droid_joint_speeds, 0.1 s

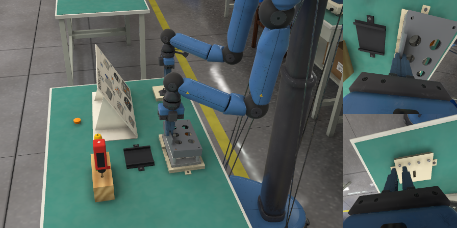R joints 23 0 103 0 -103 -32, 409 -352 70, 0 0 -100, -16 99 0, 17. L joints -8 -2 113 -2 -108 107, 424 171 113, 6 2 -100, -99 -16 -7, 5. Torso joints 756. Base. Camera 486 1501 1089, -4 -83 -56, -100 5 1

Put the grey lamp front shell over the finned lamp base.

[-0.01, 0.01, -0.02, 0.00, 0.00, 0.01, 0.82, 0.04, 0.07, -0.10, 0.04, -0.02, -0.06, 1.00, 0.000, 0.000, 0.000, 0.00]
